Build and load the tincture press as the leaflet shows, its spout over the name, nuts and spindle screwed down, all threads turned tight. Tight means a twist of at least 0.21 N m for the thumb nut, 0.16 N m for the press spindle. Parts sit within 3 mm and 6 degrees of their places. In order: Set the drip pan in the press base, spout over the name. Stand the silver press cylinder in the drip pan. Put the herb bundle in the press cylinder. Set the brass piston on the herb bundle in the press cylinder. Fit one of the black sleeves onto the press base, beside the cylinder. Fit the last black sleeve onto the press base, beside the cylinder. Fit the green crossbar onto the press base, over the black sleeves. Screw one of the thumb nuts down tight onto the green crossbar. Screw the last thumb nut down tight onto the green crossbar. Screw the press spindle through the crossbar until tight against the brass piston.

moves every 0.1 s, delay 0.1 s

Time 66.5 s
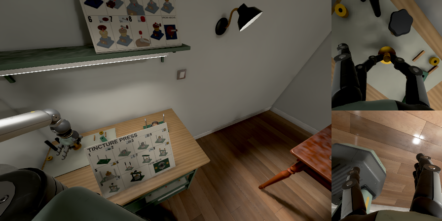C541 R587780204514599505569494428126t500425645i523574647m500574647r477574647e574635183 L350664351473595513545500589012t500516645i523411640m500486646r477410640e366557278 E520541

L557488513499506498500
L558488513499506498500
L558488513499506498500
L557489512499505498500
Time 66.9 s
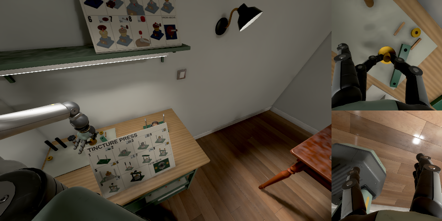C541 R587780204514599505569493428126t500425645i523574647m500574647r477574647e574635183 L378659358477596514553500585012t500516645i523411640m500486646r477410640e369557286 E520541

L558489512499505498500
Re500500499 L558488513499506499500e520496534
L558488513498506499500e523493537
L558487513499506498500e526493535
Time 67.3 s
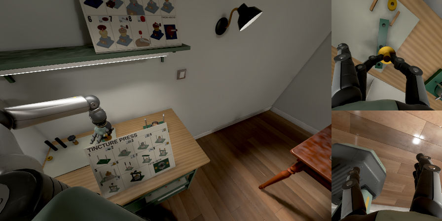C541 R587780204514599505569493428126t500425645i523574647m500574647r477574647e574634183 L403655365480597515560500580012t500516645i523411640m500486646r477410640e375556299 E520541

L557488511499506498500
L558487512499505498500
L557488512498505498500
L558489512498506498500e540489533
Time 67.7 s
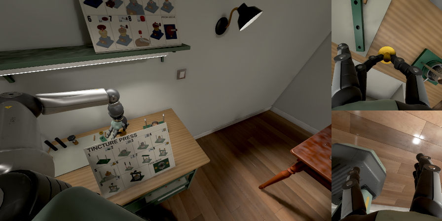C541 R586780204514599505569493428126t500425645i523574647m500574647r477574647e574634182 L428650371484598514566500575012t500516644i523411640m500486646r477410640e387553315 E520541

L558488512499506499500e543483531
L558487513499506499500e545484528
L557488512499506498500e545488524
L555489513499504498500e548485521
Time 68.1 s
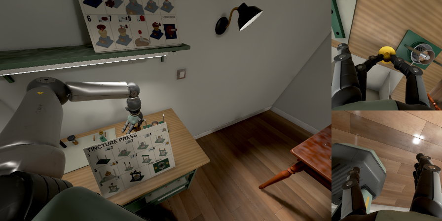C541 R586780204514599505570494428126t500425645i523574647m500574647r477574647e574634182 L453645377487598513573501568012t500516644i523411640m500486646r477410640e405548328 E520541

L548492517500501499500
L539495521501497501500
L528500522502493502500e544497511
L519503523503490502500e541498508
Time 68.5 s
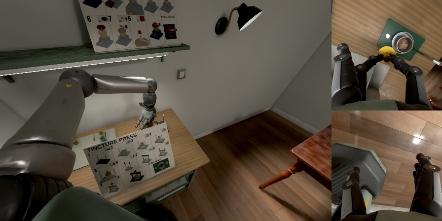C541 R586780204514599505569494428126t500425645i523574647m500574647r477574647e574634182 L473643386487598513572501569012t500516644i523411640m500486646r477410640e425544336 E520541

L509504523504489502500e534504506
L501505520504489503500
L496504514503490503500
L496503508502493502500
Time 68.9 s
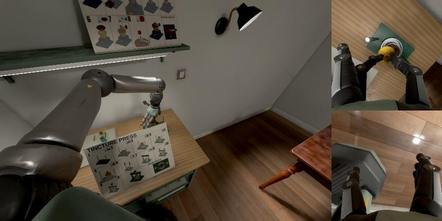C541 R586780204514599505569494428126t500425645i523574647m500574647r477574647e573634182 L476646396480597515560500580012t500516644i523411640m500486646r477410640e440545339 E520541

L498501504
hold
hold
L499498498
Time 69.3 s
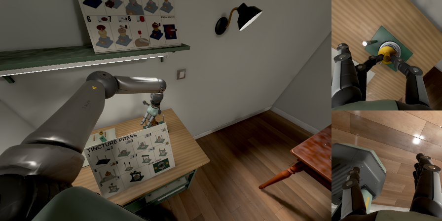C541 R586780204514599505569494428126t500425645i523574647m500574647r477574647e573634182 L475647398478597515556500583012t500516644i523411640m500486646r477410640e443547339 E520541

hold
L500499499
L502501500
L504504500499500500500
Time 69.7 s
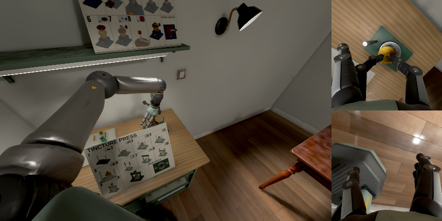C541 R586780204514599505569494428126t500425645i523574647m500574647r477574647e573634182 L475647398479597515556500583012t500516644i523411640m500486646r477410640e443547340 E520541

L506509501
L508512501499500501500
L507510501
L505506500
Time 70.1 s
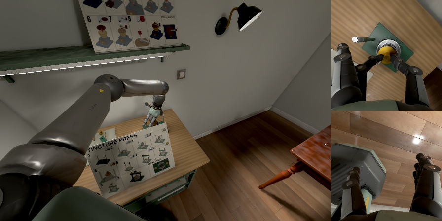C541 R586780204514599505569494428126t500425645i523574647m500574647r477574647e573634182 L478652399478597513556502583012t500516644i523411640m500486646r477410640e448550340 E520541

L502502500
hold
hold
hold
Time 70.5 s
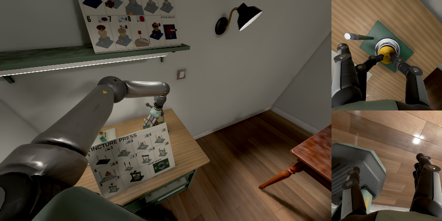C541 R586780204514599505569494428126t500425645i523574647m500574647r477574647e573634182 L479653399478597513556502583012t500516644i523411640m500486646r477410640e451552340 E520541

hold
L499498499
L498498498
hold
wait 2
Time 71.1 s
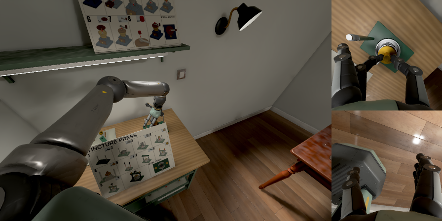C541 R586780204514599505569494428126t500425645i523574647m500574647r477574647e573634182 L478653399478597513556502583012t500516644i523411640m500486646r477410640e450552340 E520541

L500500499
L500501499
L500502499
L500503499
L500503499
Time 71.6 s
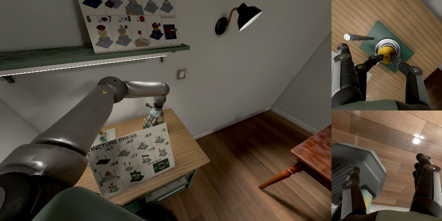C541 R586780204514599505569494428126t500425645i523574647m500574647r477574647e573634182 L478654399478597513556502583012t500516644i523411640m500486646r477410640e450552340 E520541

L500503499
L500503499
L500503499
L500503499
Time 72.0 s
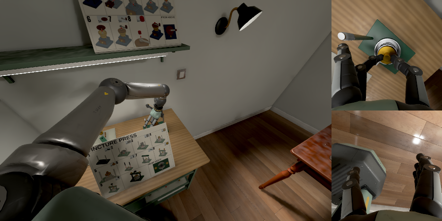C541 R586780204514599505569494428126t500425645i523574647m500574647r477574647e573634182 L479656399478597513556502583012t500516644i523411640m500486646r477410640e451554340 E520541

L500502499
L500501499
hold
hold
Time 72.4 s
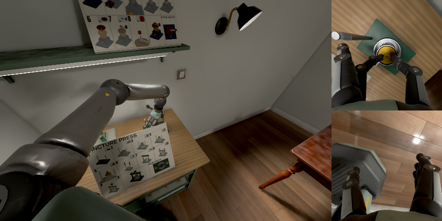C541 R586780204514599505569494428126t500425645i523574647m500574647r477574647e573634182 L479658399478597513556502583012t500516644i523411640m500486646r477410640e452555340 E520541

hold
L500498499
L501499500501500500500
hold
L501499500
hold
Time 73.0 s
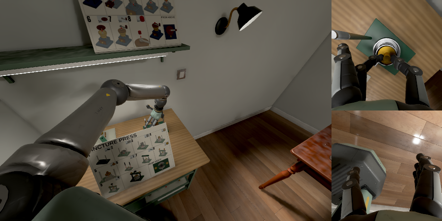C541 R586780204514599505569494428126t500425645i523574647m500574647r477574647e573634182 L479658399478596514556501583012t500516644i523411640m500486646r477410640e452555340 E520541

hold
hold
L499499499
L499500498
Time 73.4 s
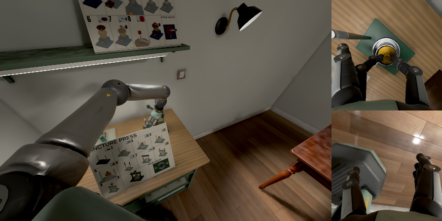C541 R586780204514599505569494428126t500425645i523574647m500574647r477574647e573634182 L479658400478596514556501583012t500516644i523411640m500486646r477410640e453555340 E520541

L498501498501500499500
L498501498
hold
hold
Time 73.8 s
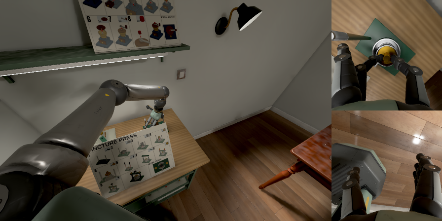C541 R586780204514599505569494428126t500425645i523574647m500574647r477574647e573634182 L479659399478597515556500583012t500516644i523411640m500486646r477410640e451555340 E520541

Lt500491497m500514495r500501500
Lt500497499m500505498r500501500
Lt500501500m500499500r500499500
Lr500501501
Lt500501500
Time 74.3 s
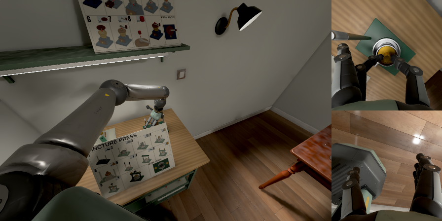C541 R586780204514599505569494428126t500425645i523574647m500574647r477574647e573634182 L479659399478597515556500583015t500518645i523411640m500485646r477411640e451555340 E520541

Lm500499500r500500501
L499498499t500503500m500497500r500499499
L499495499t500507500i500496497m500493500r500494496
L500490499t500507500i500491493m500493500r500491493
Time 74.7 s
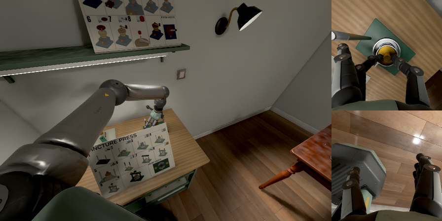C541 R586780204514599505569494428126t500425645i523574647m500574647r477574647e573634182 L479658399478597515556500583019t500520645i523411640m500483646r477413641e451555340 E520541

L499486499t500505500r500492494
L498479500500501500500t500502500i500494495r500489492
L496473501501503501500r500490492
L493467502502507502500i500496497
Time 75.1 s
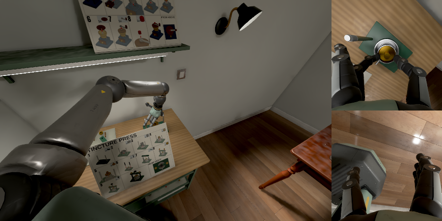C541 R586780204514599505569494428126t500425645i523574647m500574647r477574647e573634182 L478651400478596515557500582030t500525645i523407637m500477647r477405635e449552340 E520541

L488465503503510504500i500489491r500496497
L479466502504511505500i500490491r500498498
L471471499505511505500i500494495
L462478496506509506500i500497497r500498498
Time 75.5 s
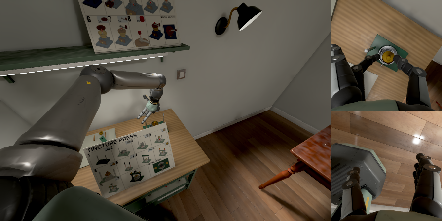C541 R586780204514599505569494428126t500425645i523574647m500574647r477574647e573634182 L473638401476594522567500574030t500525645i523400631m500477647r477399631e441542339 E520541

L454485493506506506500e462484490
L449494489506502506500
L446501485506498506500i500497497
L445505482506496505500
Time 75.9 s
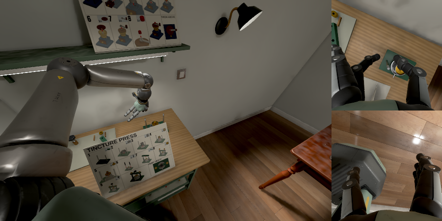C541 R586780204514599505569494428126t500425645i523574647m500574647r477574647e574634182 L451631398469589534574500567030t500525645i523400631m500477647r477397629e424535334 E520541

L444507482505495505500
L442508481505494506500
L442508481505494506500
L444508481505495505500e467507481
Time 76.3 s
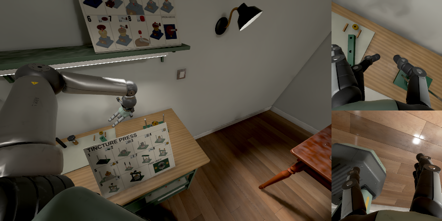C541 R586780204514599505569494428126t500425645i523574647m500574647r477574647e574634182 L426635390459583538569500573030t500525645i523400631m500477647r477397629e407537327 E520541

L444508481505495505500e465513478
L444507481505494506500e464520475
L443508481505494506500e464525472
L443508482505495506500e464527468
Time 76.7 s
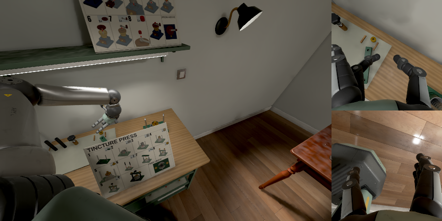C541 R586780204514599505569494428126t500425645i523574647m500574647r477574647e574634182 L401638382450577540562500578030t500525645i523400631m500477647r477397629e390543317 E520541

L443508481504495507500e468525466
L444507481504495507500e472522464
L444506481505495506500e475516461
L444506480504494506500
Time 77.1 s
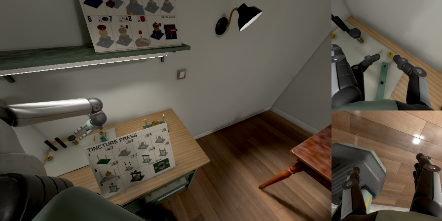C541 R586779204514599505570494428126t500425645i523574647m500574647r477574647e574634182 L376642374440569541556500583030t500525645i523400631m500477647r477397629e376554301 E520541

L445505479503493505500
L445505477502493503500e483507462
L447503476501492501500e486505463
L451501475500492500500
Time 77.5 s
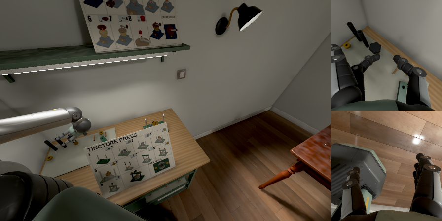C541 R587780204514599505569493428126t500425645i523574647m500574647r477574647e574634182 L351645364432564536547501588030t500525645i523400631m500477647r477397629e368559284 E520541

L458500477500492499500
L464499479500492499500
L474499484500494498500
L483499489500496499500
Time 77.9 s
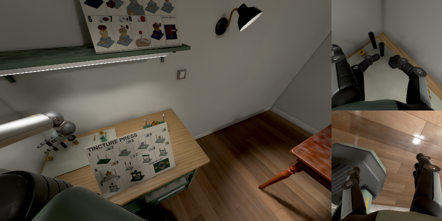C541 R587780204514599505569494428126t500425645i523574647m500574647r477574647e574634183 L333646355429565527536500593030t500525645i523400631m500477647r477397629e364560273 E520541

L490499493500497500500
hold
L500499499
L501499499
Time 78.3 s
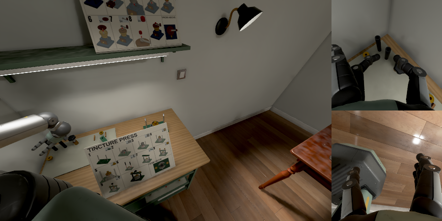C541 R587780204514599505569494428126t500425645i523574647m500574647r477574647e574634183 L329646352429566525533500595030t500525645i523400631m500477647r477397629e364560270 E520541

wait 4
L502499500
hold
hold
hold
